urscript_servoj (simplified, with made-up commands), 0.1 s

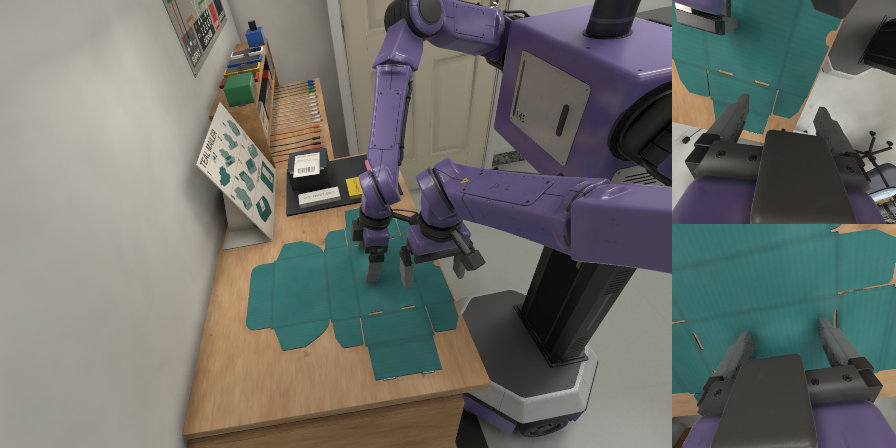R joints 119 -12 37 88 -46 -45 88, 497 36 18, 20 -1 -98, -3 -100 0, 94. L joints 122 50 50 130 -65 -77 7, 391 169 90, 5 0 -100, -100 -5 -5, 94. Torso joints 771. Base. Camera 552 578 642, 0 -74 -67, -98 13 -15
right: servoj([2.0829, -0.2121, 0.6461, 1.5289, -0.8054, -0.7828, 1.5402])
right: rq_move(0)
left: servoj([2.1227, 0.8668, 0.8769, 2.2612, -1.1260, -1.3451, 0.1288])
left: rq_move(0)
set_torso([0.771])
set_base([0.000, 0.000, 0.0000])

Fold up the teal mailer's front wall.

right: servoj([2.0720, -0.2213, 0.6462, 1.5064, -0.8008, -0.7893, 1.5369])
left: servoj([2.1219, 0.8666, 0.8770, 2.2594, -1.1252, -1.3450, 0.1271])
set_base([0.000, 0.000, -0.0001])
